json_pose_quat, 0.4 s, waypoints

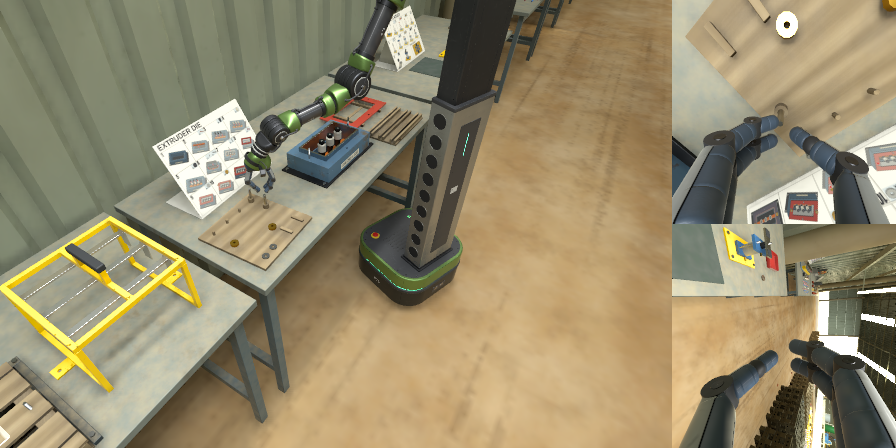R 262 -660 1247, 35 -87 -34, 13 -32 94, 12, tips 0 -15 146, 12 14 147, -12 14 146. L 84 812 957, 0 -1 -100, 35 94 -1, 12, tips 0 15 145, 12 -14 147, -12 -14 147. Base. Camera -980 1297 1846, 58 -45 -68, -61 -79 1
{"right": {"position": [0.262, -0.660, 1.247], "rotation": [0.563, 0.804, 0.156, 0.109], "gripper": 0.012, "thumb": [0.000, -0.015, 0.146], "index": [0.012, 0.014, 0.147], "middle": [-0.012, 0.014, 0.146]}, "left": {"position": [0.084, 0.812, 0.957], "rotation": [0.000, 0.180, 0.984, -0.005], "gripper": 0.012, "thumb": [0.000, 0.015, 0.145], "index": [0.012, -0.014, 0.147], "middle": [-0.012, -0.014, 0.147]}, "base": [0.000, 0.000, 0.000]}

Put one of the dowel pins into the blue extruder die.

{"right": {"position": [0.262, -0.661, 1.246], "rotation": [0.563, 0.805, 0.156, 0.109], "index": [0.012, 0.013, 0.147], "middle": [-0.012, 0.013, 0.147]}, "left": {"position": [0.083, 0.812, 0.957], "rotation": [0.000, 0.178, 0.984, -0.004], "gripper": 0.010, "thumb": [0.000, 0.013, 0.145]}}
